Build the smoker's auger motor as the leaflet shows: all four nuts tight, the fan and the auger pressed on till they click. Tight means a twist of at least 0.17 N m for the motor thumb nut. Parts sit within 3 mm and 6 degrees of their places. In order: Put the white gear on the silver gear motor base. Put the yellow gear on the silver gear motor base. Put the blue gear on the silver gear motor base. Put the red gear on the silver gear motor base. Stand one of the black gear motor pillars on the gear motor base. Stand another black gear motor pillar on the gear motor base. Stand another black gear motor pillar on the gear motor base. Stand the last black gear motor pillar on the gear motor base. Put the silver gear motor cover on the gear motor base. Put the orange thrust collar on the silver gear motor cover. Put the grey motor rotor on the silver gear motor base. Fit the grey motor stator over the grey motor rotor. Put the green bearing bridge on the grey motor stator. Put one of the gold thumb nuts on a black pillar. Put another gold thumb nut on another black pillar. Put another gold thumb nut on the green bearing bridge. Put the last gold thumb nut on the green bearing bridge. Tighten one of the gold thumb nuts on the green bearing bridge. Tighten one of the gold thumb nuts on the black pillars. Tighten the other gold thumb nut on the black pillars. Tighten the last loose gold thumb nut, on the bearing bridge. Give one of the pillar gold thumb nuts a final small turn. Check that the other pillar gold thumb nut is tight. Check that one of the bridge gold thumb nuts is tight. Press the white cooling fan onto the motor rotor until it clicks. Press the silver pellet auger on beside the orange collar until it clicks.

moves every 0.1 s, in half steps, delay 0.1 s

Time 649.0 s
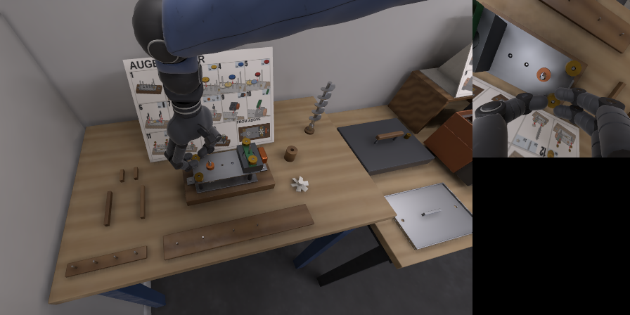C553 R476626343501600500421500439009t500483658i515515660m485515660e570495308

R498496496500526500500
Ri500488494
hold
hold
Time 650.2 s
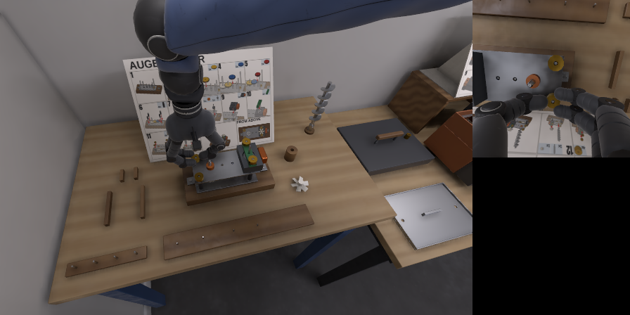C553 R476626342500600500403500477009t500483658i515514660m485515660e573500309

hold
Rt500510495i500491496m500491496
Rt500504499i500497499m500497499
Rt500499500i500501500m500501500
Rt500498500i500502500m500502500
Rt500497499i500503499m500503499
R499498498t500496499i500504499m500503499
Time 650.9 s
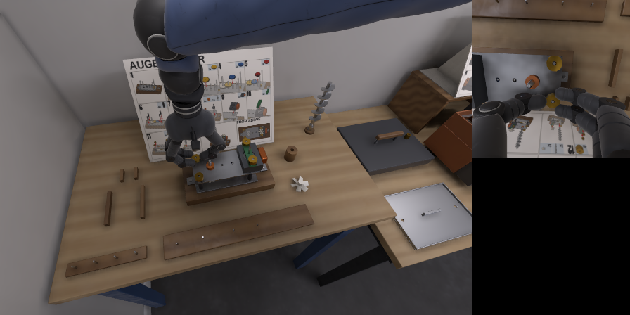C553 R476626342500600500402500479013t500480658i515516660m485517660e573500309

Rt500496500i500506499m500504499
Ri500506500m500503500
Rt500499501
Ri500501501
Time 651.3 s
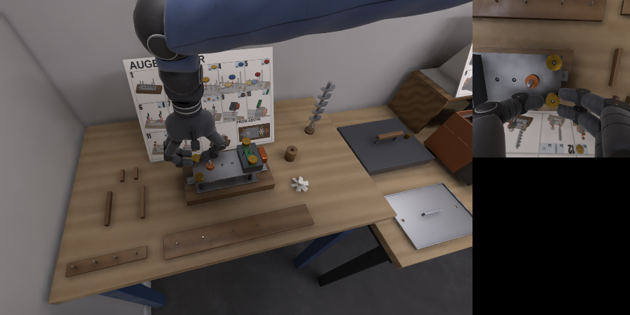C553 R476626342500600500402500479022t500476658i515522660m485521659e573500309

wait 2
R498494496
R498480496
R501462497
R501432497e499460492
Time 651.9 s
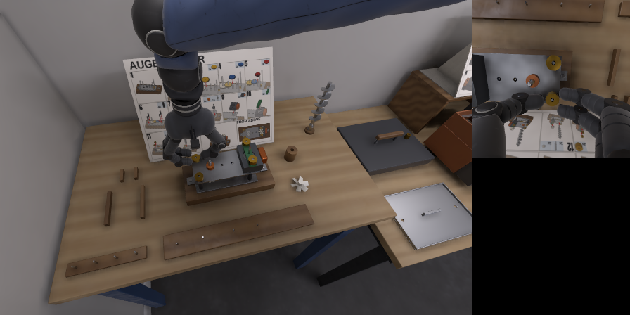C553 R476623342500600500402500479023t500476659i515522660m485521659e573500309

R501410488500498500500e502448490
R511428451499488498500e517456494
R520470418499480498500e529474500
R517522426500482500500e519510507
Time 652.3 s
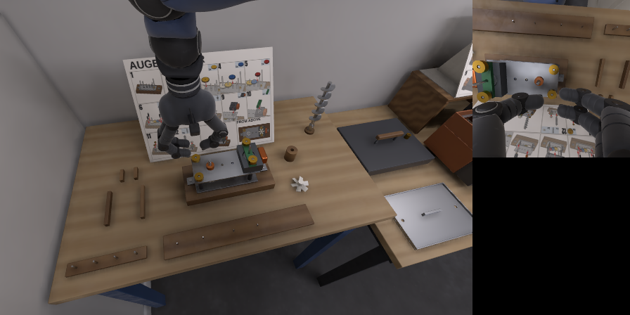C553 R477609336500600500404500474023t500476659i515522660m485521659e577489308

R512560453500488500500e502538510
R503566477
R500548491
R498530496
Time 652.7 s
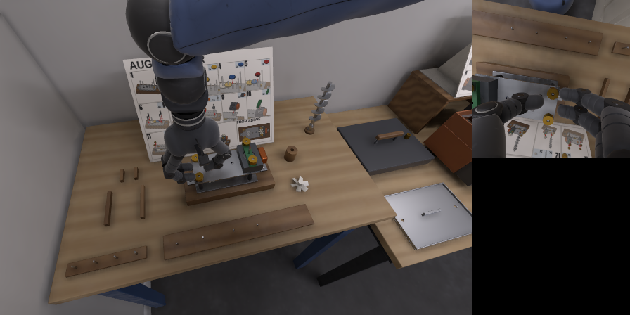C553 R479620328501600500406501467023t500476659i515522660m485521659e579493309

R499524494
R500516496
R501510497
R499504498
